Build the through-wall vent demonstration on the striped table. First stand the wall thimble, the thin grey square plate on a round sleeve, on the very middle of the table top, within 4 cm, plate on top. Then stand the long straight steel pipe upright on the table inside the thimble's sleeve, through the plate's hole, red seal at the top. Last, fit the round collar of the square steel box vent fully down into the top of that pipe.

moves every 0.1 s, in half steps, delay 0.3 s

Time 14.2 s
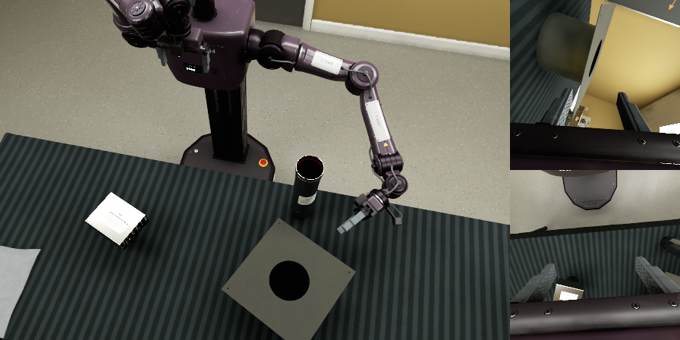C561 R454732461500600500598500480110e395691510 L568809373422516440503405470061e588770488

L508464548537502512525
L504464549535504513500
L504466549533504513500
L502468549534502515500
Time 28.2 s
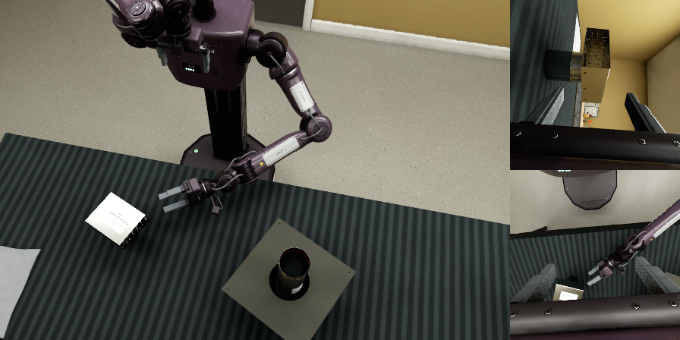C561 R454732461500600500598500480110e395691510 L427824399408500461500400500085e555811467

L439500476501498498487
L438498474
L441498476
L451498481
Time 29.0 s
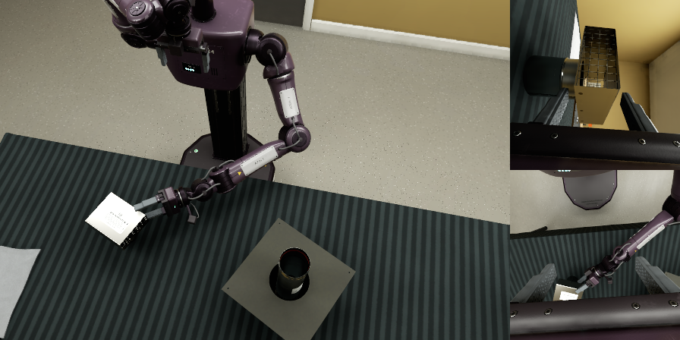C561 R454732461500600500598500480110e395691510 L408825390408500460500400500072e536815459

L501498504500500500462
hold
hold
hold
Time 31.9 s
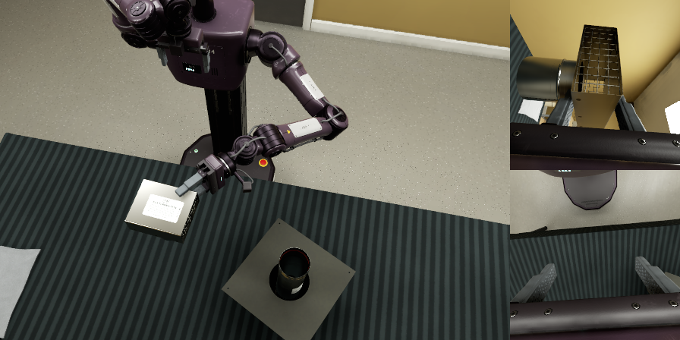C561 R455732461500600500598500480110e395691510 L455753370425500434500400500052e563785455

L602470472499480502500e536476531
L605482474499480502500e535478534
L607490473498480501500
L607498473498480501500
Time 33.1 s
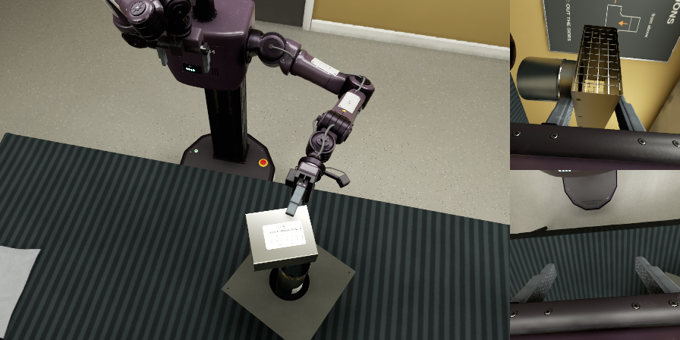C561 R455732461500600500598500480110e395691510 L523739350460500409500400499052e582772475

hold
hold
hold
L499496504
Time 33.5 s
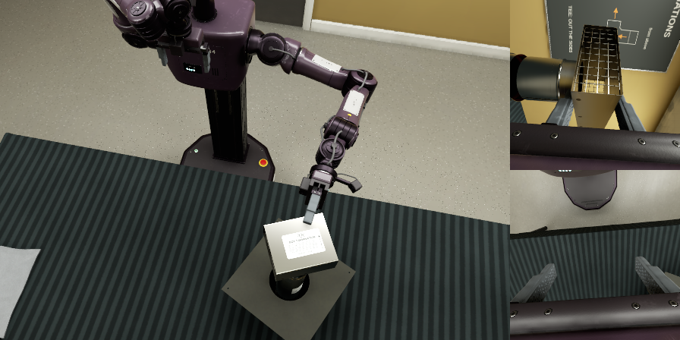C561 R455732461500600500598500480110e395691510 L533745347466500406500400500052e584771479

hold
L499496504
L499494504
L497494505
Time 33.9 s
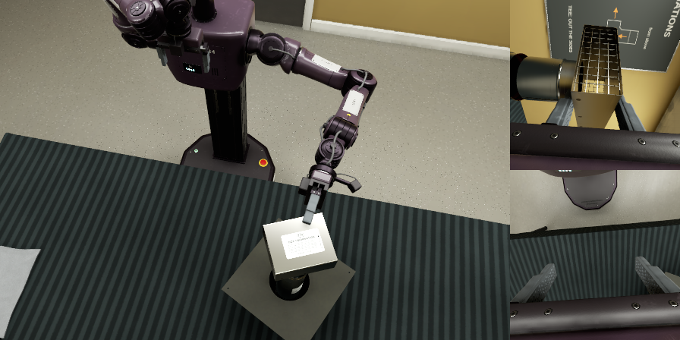C561 R455732461500600500598500480110e395691510 L533745348466500406500400500052e584771479

hold
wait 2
L500504506
L500510506500500500500
L500514506
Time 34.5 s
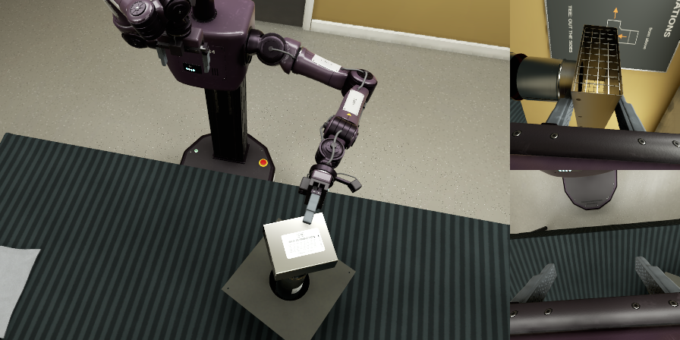C561 R454732461500600500598500480110e395691510 L533745348466500406500400500052e585771479

L497514505
L497518503
L497524503
L496538501
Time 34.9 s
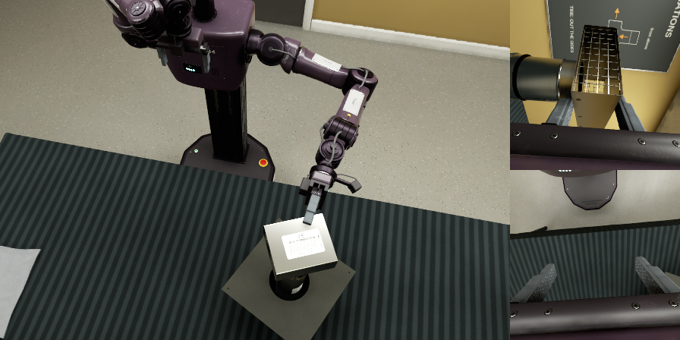C561 R455732461500600500598500480110e395691510 L533747348466501406500400499052e585770480

L497554497
L496570493
L495584491
L494596487
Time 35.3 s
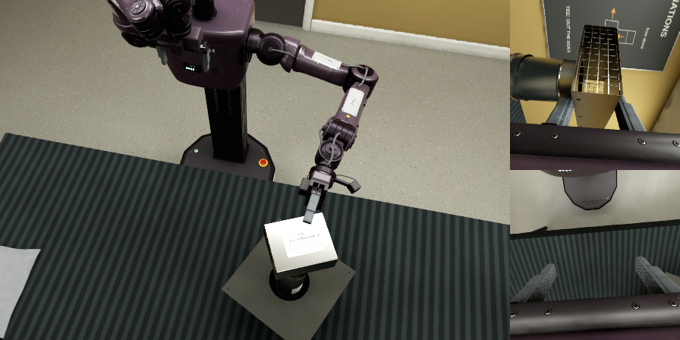C561 R454731462500600500598500480110e395691510 L533748349466496406501400503052e586770482

L492606481
L498526486
L497502505
R495494518
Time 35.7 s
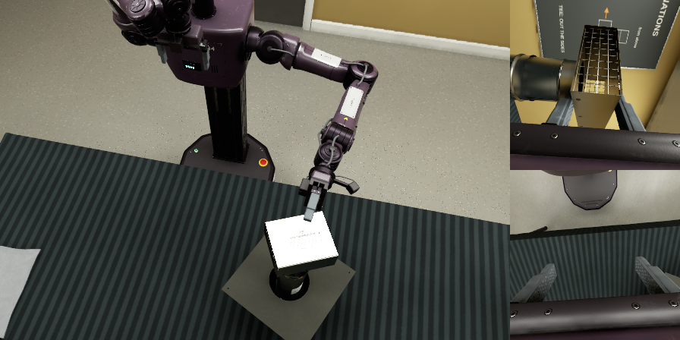C561 R454731463500600500598500480110e395692509 L533759350466499406500400501052e586770483

R496496514 L497502511
hold
hold
L498502501
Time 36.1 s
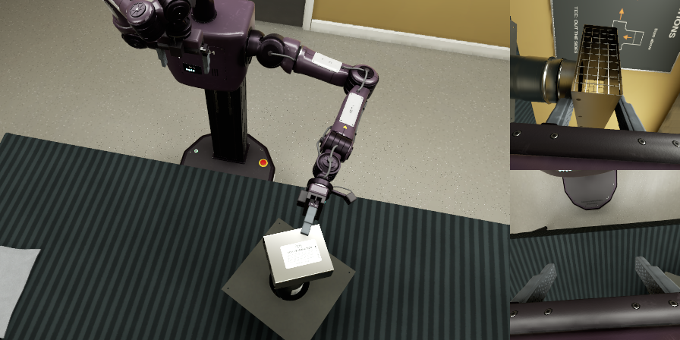C561 R454731461500600500598500480110e395692510 L533762348466499406500400501052e586770483

R497500503
hold
L497502505502500499520
hold
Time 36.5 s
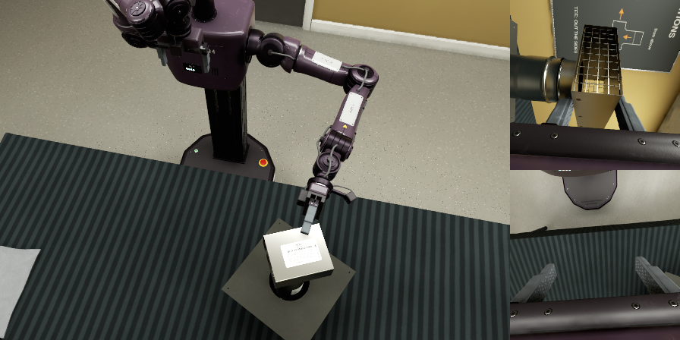C561 R454732461500600500598500480110e395692510 L533762348466499406500400500052e586771483

hold
hold
hold
hold
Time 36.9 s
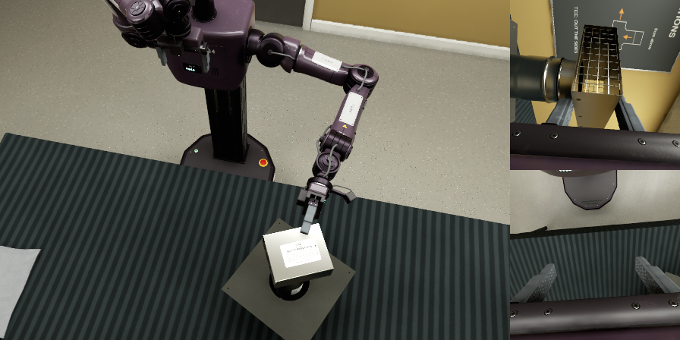C561 R454732461500600500598500480110e395691510 L533762348466500406500400500052e586771483

hold
L503496516
L509496531
L517496551
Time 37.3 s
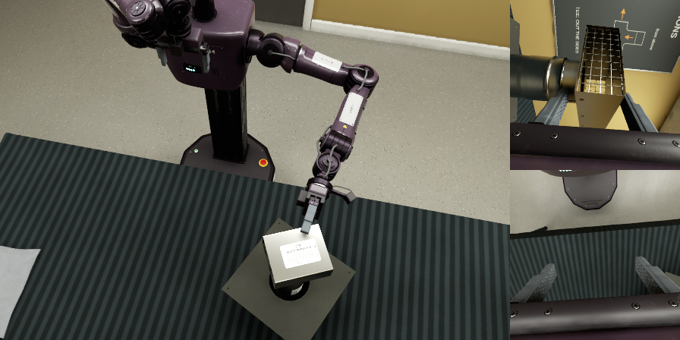C561 R454732461500600500598500480110e395692510 L533763348466501406500400499072e586771483

R499498504 L523498570
L526498582e506398571
L527496586e493404571
L526496582e487418568
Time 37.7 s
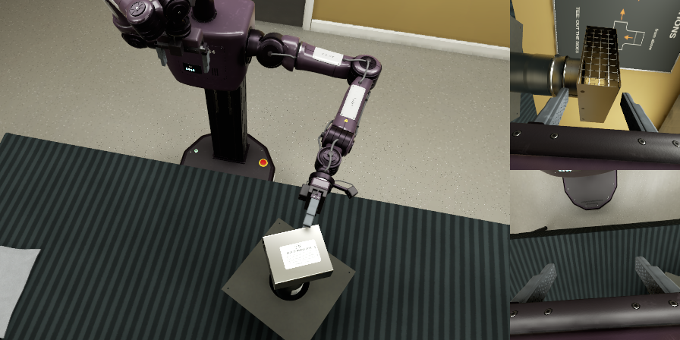C561 R454732461500600500598500480110e394691510 L535763352466501406500400499072e589762490

L524500574
L519498559
L512498542
R499500502 L507498525
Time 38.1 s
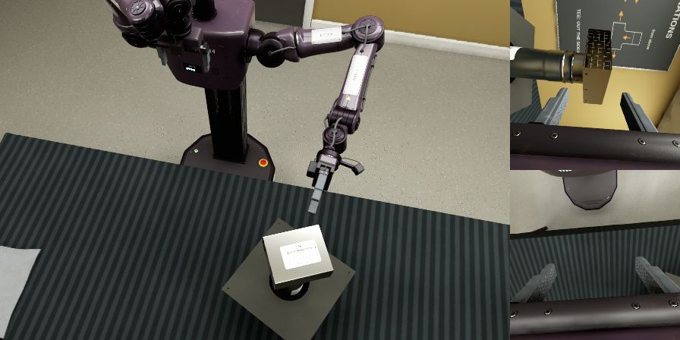C561 R454731461500600500598500480110e395692510 L542763371466501406500400499072e588740506

L501498510
hold
hold
hold
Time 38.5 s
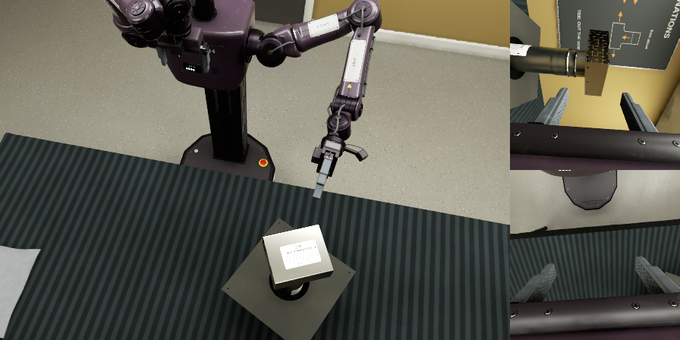C561 R454731461500600500598500480110e395692510 L545763381466501406500400499072e585733514

hold
hold
L497498503
hold
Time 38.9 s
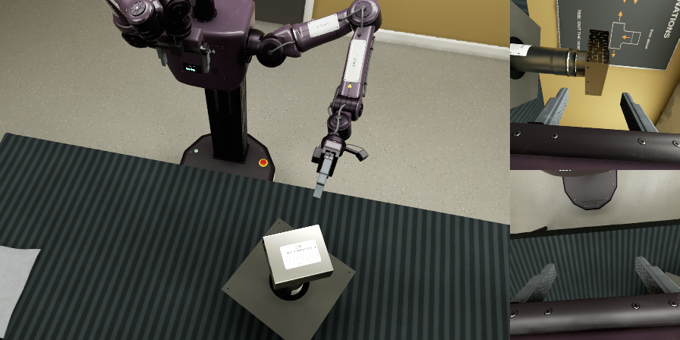C561 R454732461500600500598500480110e395692510 L545763381466501406500400499072e585733514

hold
hold
hold
hold
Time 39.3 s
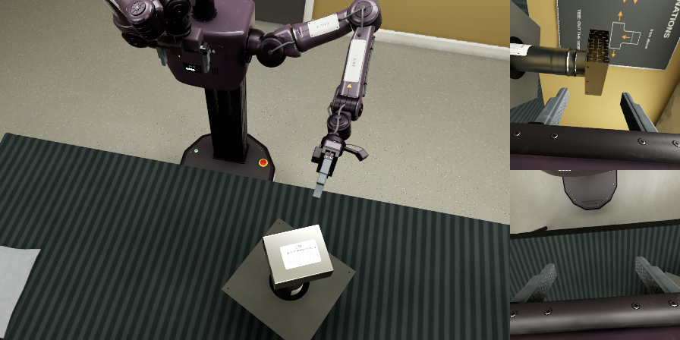C561 R454731461500600500598500480110e395692510 L545763381466501406500400499072e585733514

hold
hold
hold
hold
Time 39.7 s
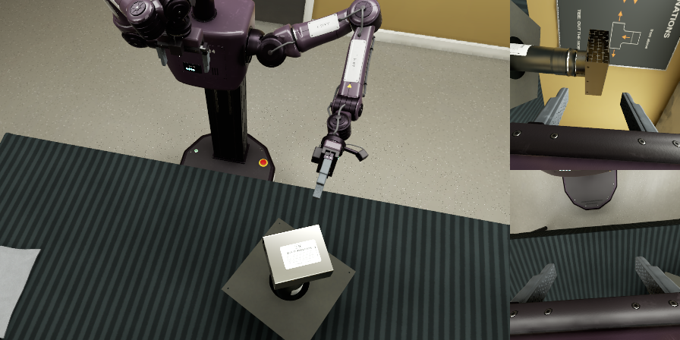C561 R454732461500600500598500480110e395692510 L545763381466501406500400499072e585733514

done
